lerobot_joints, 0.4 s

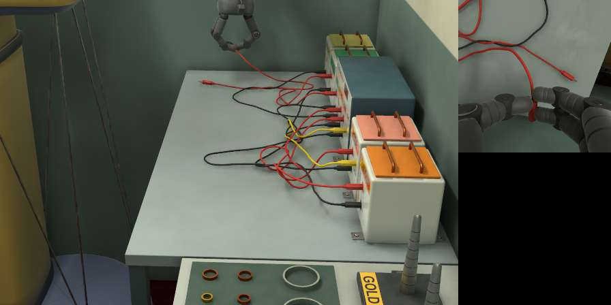R joints 87 -6 -110 99 -70 -3 5, 529 257 102, -5 1 -100, -98 -17 5, 0, tips 0 -14 158, 15 6 160, -15 11 160. Torso joints 878. Base. Camera 604 -1704 682, -4 90 -43, 100 5 0
{"j1.pos": 87.1, "j2.pos": -6.1, "j3.pos": -109.8, "j4.pos": 98.8, "j5.pos": -70.0, "j6.pos": -3.5, "j7.pos": 4.8, "grip.pos": 0, "thumb_x.pos": 0.0, "thumb_y.pos": -14.2, "thumb_z.pos": 158.3, "index_x.pos": 15.2, "index_y.pos": 6.1, "index_z.pos": 160.3, "middle_x.pos": -15.2, "middle_y.pos": 10.6, "middle_z.pos": 160.0, "t1.pos": 877.9, "forward.pos": 0.0, "left.pos": 0.0, "turn_left.pos": 0.0}

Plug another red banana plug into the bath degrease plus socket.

{"j1.pos": 86.7, "j2.pos": -4.1, "j3.pos": -108.3, "j4.pos": 94.2, "j5.pos": -70.3, "j6.pos": -4.5, "j7.pos": 37.6, "grip.pos": 0, "thumb_x.pos": 0.0, "thumb_y.pos": 7.8, "thumb_z.pos": 143.1, "index_x.pos": 15.2, "index_y.pos": -13.6, "index_z.pos": 147.3, "middle_x.pos": -15.2, "middle_y.pos": -8.2, "middle_z.pos": 148.6, "t1.pos": 878.5, "forward.pos": 0.0, "left.pos": 0.0, "turn_left.pos": 0.0}
